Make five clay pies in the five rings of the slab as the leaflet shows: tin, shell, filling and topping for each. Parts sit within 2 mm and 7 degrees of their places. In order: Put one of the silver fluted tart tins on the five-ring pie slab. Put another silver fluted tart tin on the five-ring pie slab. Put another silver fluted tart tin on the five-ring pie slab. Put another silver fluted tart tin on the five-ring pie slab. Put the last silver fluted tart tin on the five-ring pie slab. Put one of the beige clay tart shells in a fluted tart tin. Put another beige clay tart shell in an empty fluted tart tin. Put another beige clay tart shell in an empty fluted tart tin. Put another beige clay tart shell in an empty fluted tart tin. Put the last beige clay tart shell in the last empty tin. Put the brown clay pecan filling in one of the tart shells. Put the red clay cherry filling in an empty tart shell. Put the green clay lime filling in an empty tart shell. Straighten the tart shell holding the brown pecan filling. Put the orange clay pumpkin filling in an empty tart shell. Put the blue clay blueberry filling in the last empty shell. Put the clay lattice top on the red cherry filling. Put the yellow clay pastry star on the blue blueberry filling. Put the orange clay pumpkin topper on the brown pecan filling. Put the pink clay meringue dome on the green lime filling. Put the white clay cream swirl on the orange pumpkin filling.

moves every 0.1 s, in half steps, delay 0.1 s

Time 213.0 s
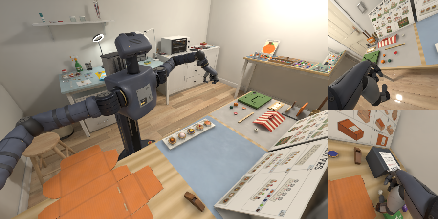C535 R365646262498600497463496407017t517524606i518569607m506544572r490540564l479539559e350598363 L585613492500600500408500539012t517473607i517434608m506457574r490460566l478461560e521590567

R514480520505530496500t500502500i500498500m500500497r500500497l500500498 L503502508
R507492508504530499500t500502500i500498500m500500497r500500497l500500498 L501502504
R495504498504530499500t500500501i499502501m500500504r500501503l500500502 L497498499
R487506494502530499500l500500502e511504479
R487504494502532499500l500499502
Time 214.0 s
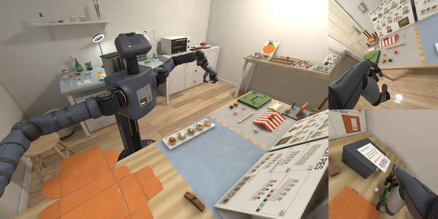C535 R362645262500600500420500441016t517525606i517569608m506544574r490541566l478539559e355596355 L585613493500600500408500539012t517473607i517434608m506457574r490460566l478461560e521590567

R497514486501530502500
R498518488501530502500
R497520491500530500500
R498520494500530500500
R501512497500518500500
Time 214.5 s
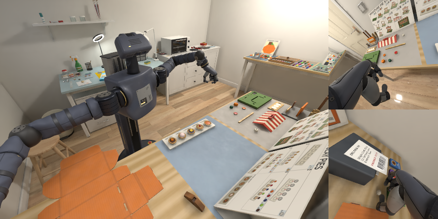C535 R361649259500600500406500465016t517525606i517569608m506544574r490541566l478539559e361596346 L585613493500600500408500539012t517473607i517434608m506457574r490460566l478461560e521590567

hold
hold
R499516503500500500500t501504500i501496500
R499532503t501505500i501495500
R499530503i501495500
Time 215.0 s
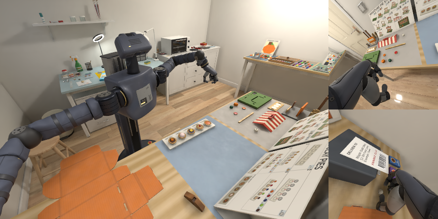C535 R361653259500600500404500471013t517527607i517567608m506544574r490541566l478539559e363596344 L585613493500600500408500539012t517473607i517434608m506457574r490460566l478461560e521590567

R500518500i500495500
Rt500501500i500495500
Rt500502500i501495500
Rt500503500i501495500
Rt500504500i501495500
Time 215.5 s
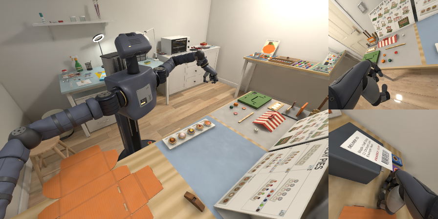C535 R361656259500600500404500470005t518531607i519559608m506544574r490541566l478539559e363596344 L585613493500600500408500539012t517473607i517434608m506457574r490460566l478461560e521590567

Rt500500499i500499499
Rt500502498i500497497m500500498r500500498l500500498
R500496500m500500497r500500497l501500497
R501488502t500504498i500496498m500500497
R501472502500498500500m500500497r500500497l501501497
R503458503500494500500m500500497r500500497
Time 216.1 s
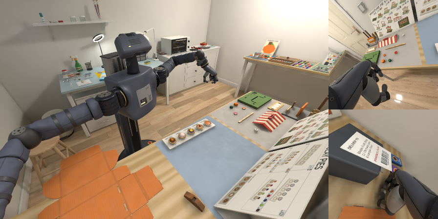C535 R361655259500600500404500470004t518532607i518559608m506544571r490541563l479539557e363596344 L585613493500600500408500539012t517473607i517434608m506457574r490460566l478461560e521590567

R514442508500488500500i501495498m500500497l500501498e488502513
R530434517500482500500m500500497r500501498l500501498e485508518
R557442532500476500500 Le498496501
R582458543500472500500
R593478551500470500500
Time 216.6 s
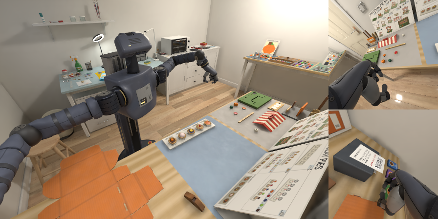C535 R368640262500600500409500458004t518532607i518559609m506544567r491541560l479541553e359597348 L585613493500600500408500539012t517473607i517434608m506457574r490460566l478461560e521590567

R598490553500470500500
R597500556502472499500r499501499
R597502556502472499500
R597502556502470499500
R599502555502470499500
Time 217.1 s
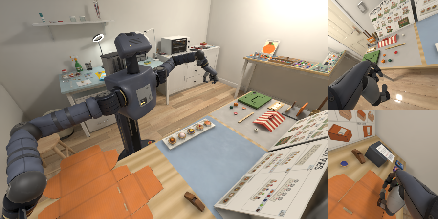C535 R393637276500600499423499436004t518532607i518559609m506544566r490542559l479541553e357596351 L585613493500600500408500539012t517473607i517434608m506457574r490460566l478461560e521590567

R600502557502470499500
R598502558502470499500e516504479
R596500559502470499500
R595500557502472499500
R594502559502472499500
